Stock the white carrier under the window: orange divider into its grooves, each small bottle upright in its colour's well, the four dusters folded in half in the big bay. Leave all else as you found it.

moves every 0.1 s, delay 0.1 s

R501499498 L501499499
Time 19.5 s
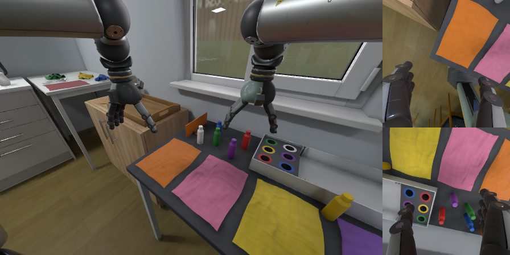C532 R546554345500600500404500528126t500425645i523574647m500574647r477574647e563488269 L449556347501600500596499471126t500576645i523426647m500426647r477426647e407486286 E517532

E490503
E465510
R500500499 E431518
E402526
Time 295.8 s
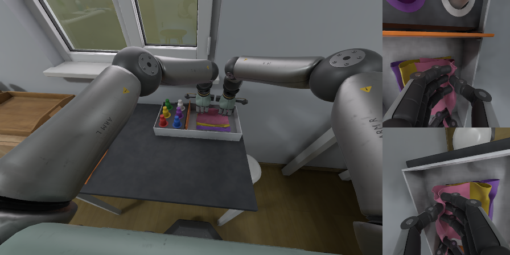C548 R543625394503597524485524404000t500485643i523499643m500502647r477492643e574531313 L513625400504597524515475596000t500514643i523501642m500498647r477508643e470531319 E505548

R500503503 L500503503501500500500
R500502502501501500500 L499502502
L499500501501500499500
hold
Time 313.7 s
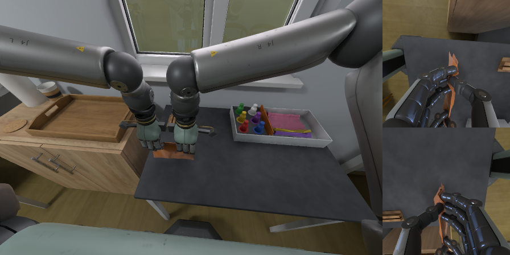C548 R496602321500600503490503401000t500487643i523500643m500503647r477493643e567507305 L465602325500600503510497599000t500513642i523510642m500497646r477506643e400506303 E505548

R521481505502500499500e514477483 L521480505
R525485506e518485486 L525486506502500500500
R528490508502500500500 L528490507
R531492509502500500500 L531492508502499500500
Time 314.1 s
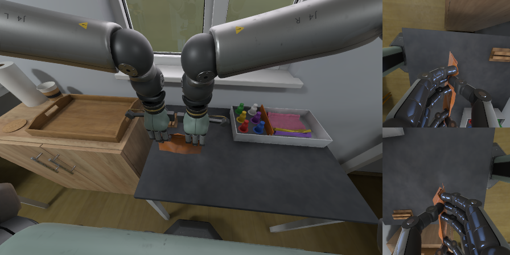C548 R505594324501600505491505401000t500487643i523499643m500503647r477493643e575499299 L474594328500600505510495599000t500513642i523510642m500497646r477507643e409502305 E505548

R533494509502500500500 L532494509503499500500
R532494509502500500500 L532495509503500499500e530494507
R531493509503500499500 L531495508502500499500
R531493509 L531494508502499499500
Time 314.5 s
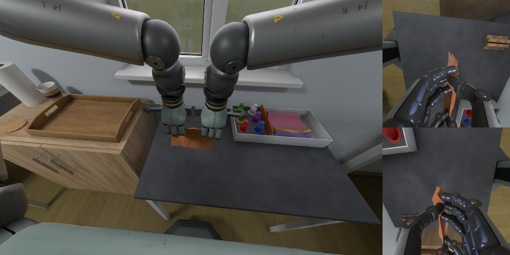C548 R518592328500600508491508401000t500487643i523499643m500503647r477493643e586499295 L487592332500600509509491599000t500513642i523510642m500497646r477507643e421499308 E505548

R530494508502500499500 L530494508503499499500
R528495508502499500500 L529495508
R525494507502499500500e517499489 L526495507502500500500
R522495506502500499500e513498490 L522496506502500500500
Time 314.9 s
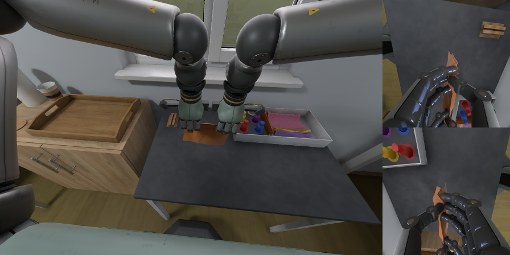C548 R531589333501599511492511401000t500487643i523499643m500503647r477493643e595499290 L500589336501599511508489599000t500513642i523510642m500497646r477507643e433498310 E505548

R517496504e510500493 L517497504502500499500
R513496504501500500500e509501495 L513497504
R510497503501500500500 L509498503
R506498501 L506499501501500500500
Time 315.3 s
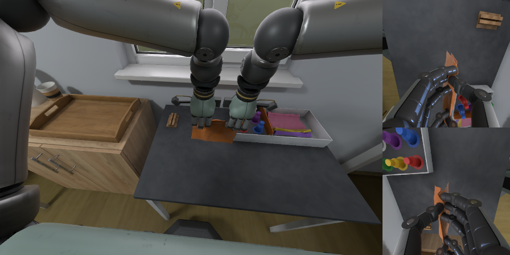C548 R538588335501599513492513401000t500487643i523499643m500503647r477493643e599499287 L508588339501599513508487599000t500513642i523510642m500497646r477507643e439498310 E505548

R503499500 L503499500
hold
hold
R499499499
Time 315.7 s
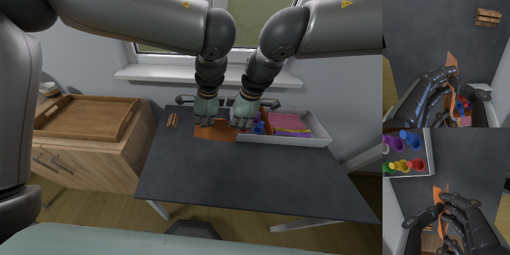C548 R540588336501599513492514401000t500487643i523499643m500503647r477493643e600499287 L509588339501599514508486599000t500513642i523510642m500497646r477507643e440498310 E505548

hold
B500499500
B500493500
B500484500
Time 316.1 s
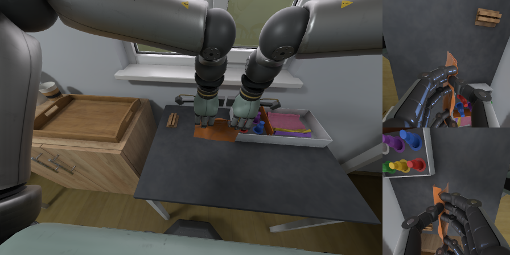C548 R540588336501599513492514401000t500487643i523499643m500503647r477493643e601499287 L509588339501599514508486599000t500513642i523510642m500497646r477507643e441498310 E505548

B500475500
B499466500
B499457500
B499450500
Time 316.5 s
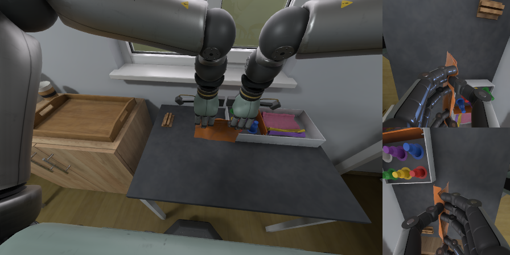C548 R540588336501599513492513401000t500487643i523499643m500503647r477493643e603499286 L509588339501599514508486599000t500513642i523510642m500497646r477507643e444498309 E505548

B499443499
B499438499
B499435500
B499433500
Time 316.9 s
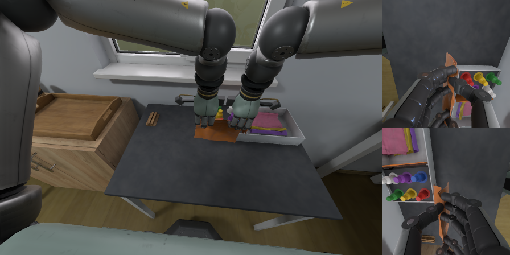C548 R540588336501599514492514401000t500487643i523499643m500503647r477493643e603499286 L509588339501599514508486599000t500513642i523510642m500497646r477507643e444498310 E505548

B499431500
B499433500
B499433499
B499437499
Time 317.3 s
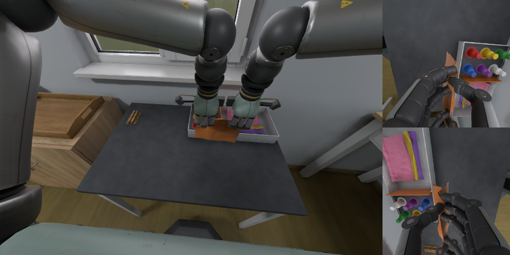C548 R540588336501599513492514401000t500487643i523499643m500503647r477493643e603499286 L509588339501599514508486599000t500513642i523510642m500497646r477507643e444498310 E505548

B499442500
B499447500
B499453500
B499461500
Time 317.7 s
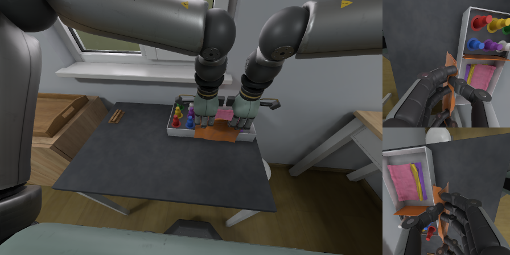C548 R539588336501599513492514401000t500487643i523499643m500503647r477493643e602499287 L509588339501599514508486599000t500513642i523510642m500497646r477507643e442498310 E505548

B499471500
B500480499
B500490500
hold
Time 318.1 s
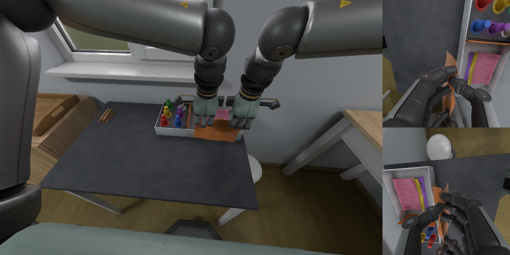C548 R539588336501599514492514401000t500487643i523499643m500503647r477493643e598499287 L508588339501599514508486599000t500513642i523510642m500497646r477507643e439498310 E505548

hold
hold
hold
hold
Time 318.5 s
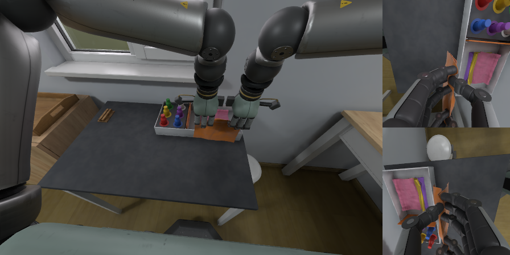C548 R540588336501599513492514401000t500487643i523499643m500503647r477493643e600499287 L509588339501599514508486599000t500513642i523510642m500497646r477507643e441498310 E505548

R500499499
hold
hold
hold
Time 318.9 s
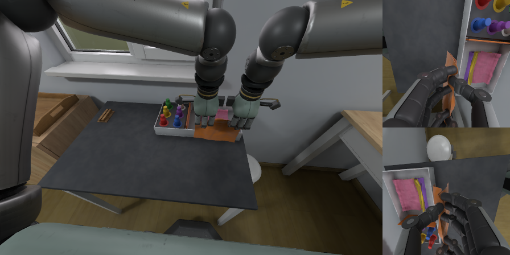C548 R540588336501599513492514401000t500487643i523499643m500503647r477493643e600499287 L509588339501599514508486599000t500513642i523510642m500497646r477507643e440498310 E505548

hold
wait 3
Le502495496
Le504489492
L499499499e505488490
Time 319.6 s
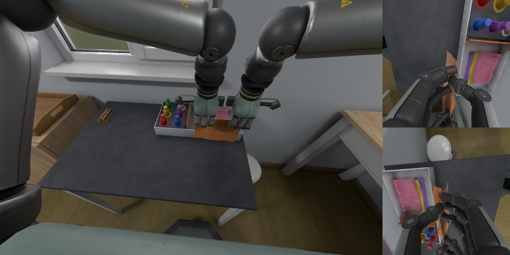C548 R540588336501599513492513401000t500487643i523499643m500503647r477493643e600498287 L509588339501599514508486599000t500513642i523510642m500497646r477507643e441495308 E505548

L499499500
R500500501 L499499501
R500500503 L499499503
R500500504 L499500504
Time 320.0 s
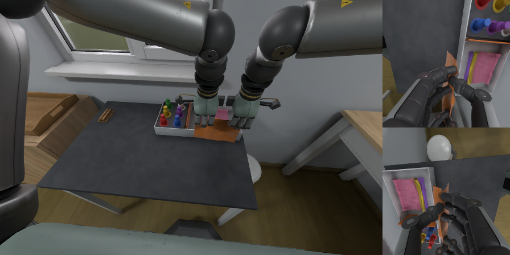C548 R540588336501599513492514401000t500487643i523499643m500503647r477493643e599499287 L509587340501599514508486599000t500513642i523510642m500497646r477508643e442494307 E505548

R500499506501500500500 L500500505501500500500
R501499507 L500499507
R501499509501500500500 L500499509501500500500
R501500511 L501500511
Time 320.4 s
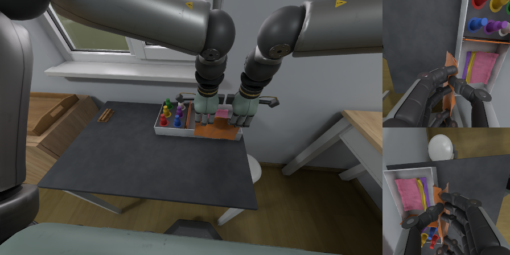C548 R540588339501599514492514401000t500487643i523499643m500503647r477493643e599499288 L509587343501599515509485599000t500513642i523510642m500497646r477508643e443494307 E505548

R501500512501500499500 L501500513501500500500
R501500514 L501500514502500499500
R502499516502501500500 L501500516
R502499517 L501499518502500500500
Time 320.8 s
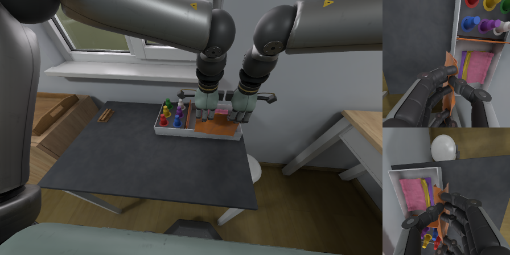C548 R541588346502599515492515401000t500487643i523499643m500503647r477492643e597500290 L510588349501599516509483598000t500513642i523510642m500497646r477508643e445496308 E505548

R502500519502500500500 L502499519
R502500520502500500500 L502500520502500500500
R502500520502500500500 L502500520
R502500520502500499500e490501507 L502500520502501499500
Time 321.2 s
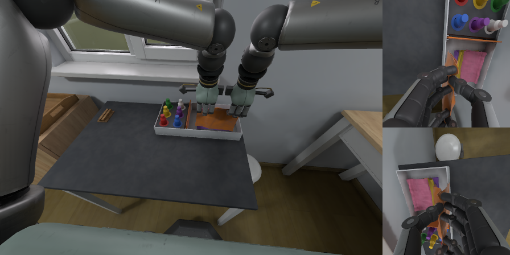C548 R542588355501598518492518402000t500487643i523499643m500503647r477492643e594501293 L511588358501598519509481598000t500513642i523510642m500497646r477508643e449498309 E505548

R502499520502500499500e489500507 L502500520
R502499520502501500500e490502507 L501499520502500500500
R502500520502501500500 L502499520502500500500
R502500520502500500500 L502500521502500499500
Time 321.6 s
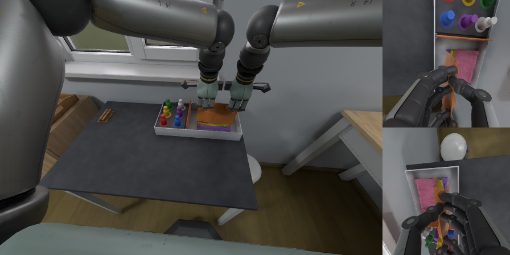C548 R543589364502598520491520402000t500487643i523499643m500503647r477492643e590502295 L512588367501598521510479597000t500513642i523510642m500497646r477508643e453500310 E505548

R502501520502500500500 L502501520502500499500
R502502520502500500500 L501502520502500500500
R502503520502500499500 L502504519502500500500
R502505519502500499500 L502505519503499500500e515507501
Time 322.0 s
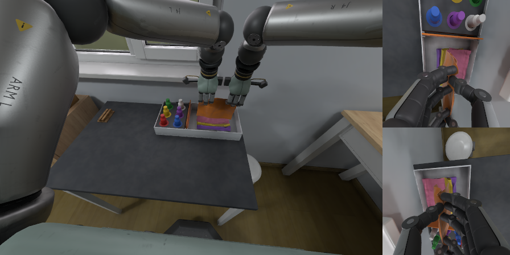C548 R544589373502597522491522403000t500487643i523499643m500503647r477492643e586504299 L513589377502597523510477597000t500513642i523510642m500497646r477508643e458504312 E505548

R501506519503499500500 L501506519e515504498
R502506519503499500500 L501505519502499499500e516506499
R502506518 L502505518503499499500e514508500
R501506519502500500500 L501506517e514510501
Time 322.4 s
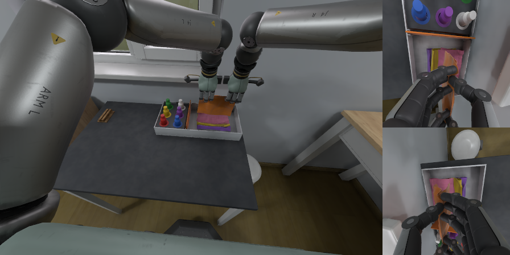C548 R545593382502597525492525403000t500487643i523499643m500503647r477492643e582508302 L514592386502597525508474596000t500513642i523510642m500497646r477508643e464505311 E505548

R501508516502499500500 L500509514e512512503
R501511511 L500512511501499500500e510512503
R501513508501499500500 L500513507e507514505
R500515506 L500514505
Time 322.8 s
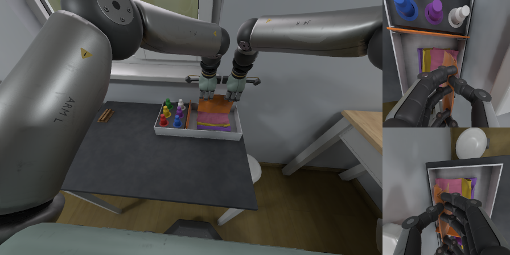C548 R545597389501596526493526404000t500487643i523499643m500503647r477492643e579512305 L515597392501596527507473596000t500513642i523510642m500497646r477508643e468510312 E505548

R500514503 L499515502
R499513500 L499513500
R499512496 L499512497e498512506
R499511493 L498510494e496512507
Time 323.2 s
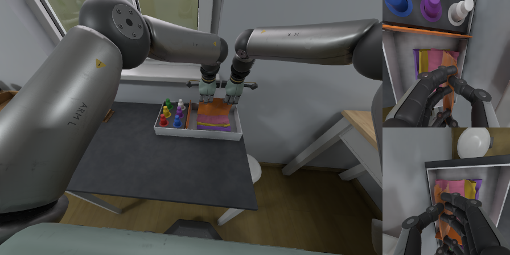C548 R545604390501596527494527404000t500487643i523499643m500503647r477492643e580515306 L515603393501596527507473596000t500513642i523510642m500497646r477508643e468514314 E505548

R499509492499501500500 L498509493499500500500e496511506
R499508492 L498508493499501500500
R499507493499501500500 L498507493
R499506493 L498507493499500500500e496508504
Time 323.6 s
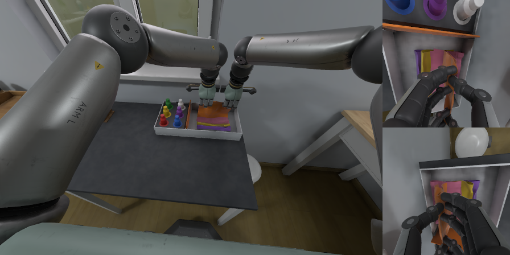C548 R545608388502597526493526404000t500487643i523499643m500503647r477492643e581516307 L515607391502596526508474596000t500513642i523510642m500497646r477508643e466516316 E505548

R499505493499500500500 L498506493e497509505
R499505494 L498505494e497508504
R499504495 L498503495e498507504
R499503495 L499503495499500500500e498508503
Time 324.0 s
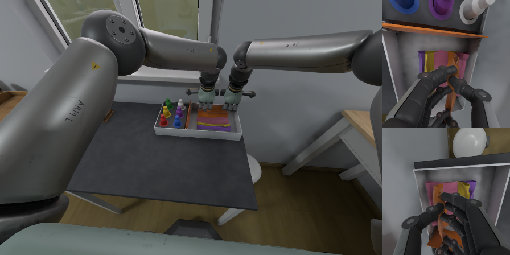C548 R545611385502597525493525403000t500487643i523499643m500503647r477492643e582517307 L515610389501597526508474596000t500513642i523510642m500497646r477508643e463518317 E505548

R499502495 L499502495e499507503
R500502496499500500500 L499502496e499508503
R499501497 L499501497
R499501497 L498501497
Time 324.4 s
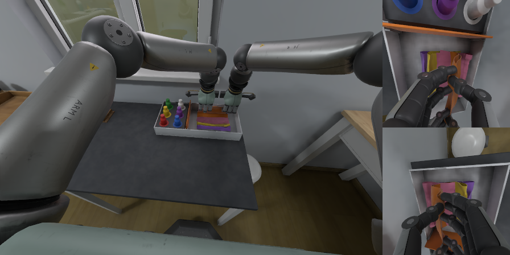C548 R545612384502597524493524403000t500487643i523499643m500503647r477492643e583518307 L515612387501597525508475597000t500513642i523510642m500497646r477508643e462520319 E505548

hold
hold
L499499499
hold
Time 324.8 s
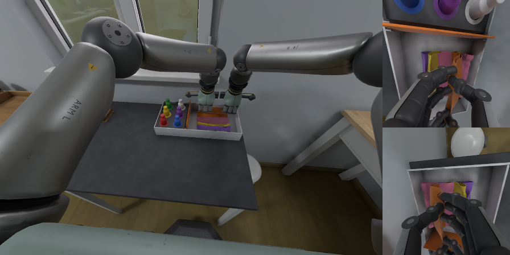C548 R545612384502597524493524403000t500487643i523499643m500503647r477492643e583518307 L514612387501597525508475597000t500513642i523510642m500497646r477508643e462520319 E505548

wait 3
R498499499 L497499499
hold
L497499499
hold
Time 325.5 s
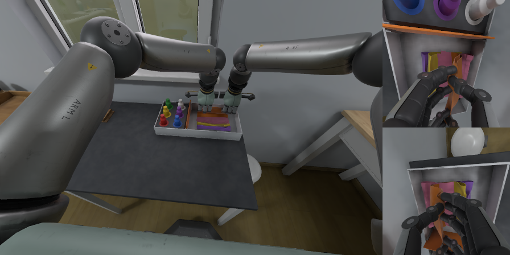C548 R544612384502597524493524403000t500487643i523499643m500503647r477492643e583518307 L514612387501597525508475597000t500513642i523510642m500497646r477508643e461520319 E505548

hold
R500499497 L499499497
R499499496 L499500496499500500500
R499499493 L498500493
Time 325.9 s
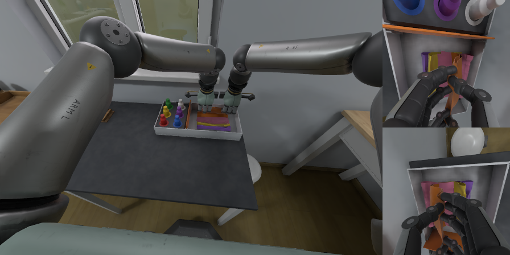C548 R544612383502597524493524403000t500487643i523499643m500503647r477492643e583517307 L514612386501597525508475597000t500513642i523510642m500497646r477508643e461520319 E505548

R499499490499500500500 L498500490
R499499488 L498499488499500500500
R498500487498500500500 L497499487
R498500487 L497499487498500500500
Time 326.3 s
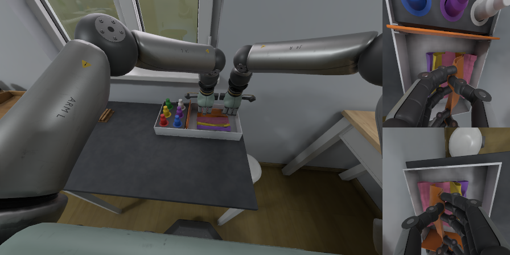C548 R544612379501597523493523403000t500487643i523499643m500503647r477492643e585517306 L513612382501597523508477597000t500513642i523510642m500497646r477508643e459518319 E505548

R499500487498500500500 L497500487
R499500487498501500500 L498501488498500500500
R499501487498502500500 L498501489498500500500
R499502487498502500500 L497502488498501500500
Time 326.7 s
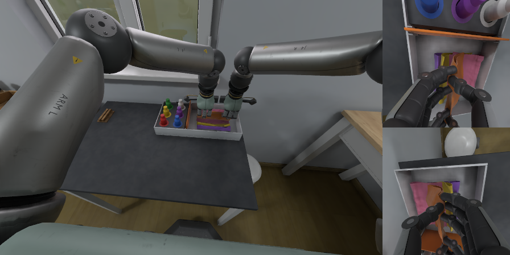C548 R543613374502598520492520402000t500487643i523499643m500503647r477492643e587516305 L513613377501598520508480598000t500513642i523510642m500497646r477508643e457517319 E505548

R498502487498502500500 L497502488498502500500
R498502487498501500500 L498502489497502500500
R499502489498501500500 L498502491
R499501492 L498502493
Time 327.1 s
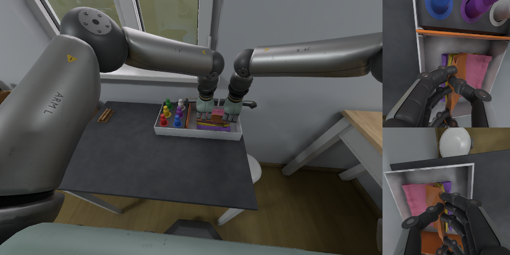C548 R543614369502599517490517402000t500487643i523499643m500503647r477492643e588516304 L513614373502599517511483598000t500513642i523510642m500497646r477508643e455517319 E505548

R499500495499501500500e497499501 L498500496499500500500
hold
hold
L499500499
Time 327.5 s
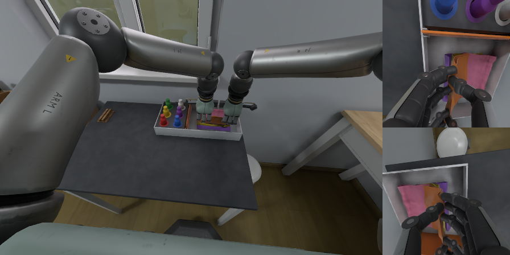C548 R543615367502599515489516402000t500487643i523499643m500503647r477492643e588516304 L512615372502599516511484598000t500513642i523510642m500497646r477508643e455517319 E505548

hold
L499499499
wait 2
R500501498 L499500499
R500502498 L499502498
